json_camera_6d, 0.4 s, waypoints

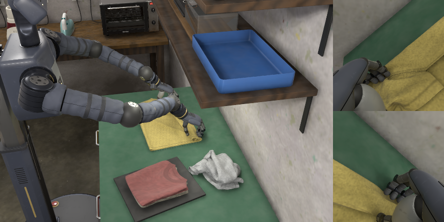R 127 105 1690, 2 83 56, 98 -14 17, 35, tips 16 22 124, 22 73 125, 4 71 125, -13 71 122, -28 73 109. L 4 -38 1903, 3 83 56, -98 14 -16, 75, tips 15 -2 125, 21 -93 125, 4 -90 125, -13 -93 122, -28 -94 107. Base. Camera 1856, -2 -83 -56
{"right": {"position": [0.127, 0.105, 1.690], "rotation": [-0.218, -0.539, 0.813, 0.976, -0.138, 0.170], "gripper": 0.035, "thumb": [0.016, 0.022, 0.124], "index": [0.022, 0.073, 0.125], "middle": [0.004, 0.071, 0.125], "ring": [-0.013, 0.071, 0.122], "little": [-0.028, 0.073, 0.109]}, "left": {"position": [0.004, -0.038, 1.903], "rotation": [0.212, 0.547, -0.810, -0.977, 0.140, -0.161], "gripper": 0.075, "thumb": [0.015, -0.002, 0.125], "index": [0.021, -0.093, 0.125], "middle": [0.004, -0.090, 0.125], "ring": [-0.013, -0.093, 0.122], "little": [-0.028, -0.094, 0.107]}, "base": [0.000, 0.000, 0.000]}

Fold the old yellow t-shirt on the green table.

{"right": {"position": [0.122, 0.106, 1.690], "rotation": [-0.218, -0.539, 0.813, 0.976, -0.138, 0.170], "gripper": 0.051, "thumb": [0.015, 0.015, 0.124], "index": [0.021, 0.080, 0.125], "middle": [0.004, 0.080, 0.125], "ring": [-0.012, 0.078, 0.122], "little": [-0.028, 0.080, 0.109]}, "left": {"position": [-0.001, -0.036, 1.903], "rotation": [0.211, 0.546, -0.811, -0.977, 0.135, -0.164], "gripper": 0.096, "thumb": [0.015, 0.010, 0.123], "index": [0.021, -0.104, 0.125], "middle": [0.005, -0.116, 0.123], "ring": [-0.013, -0.105, 0.121], "little": [-0.028, -0.103, 0.103]}, "base": [0.000, 0.000, 0.000]}
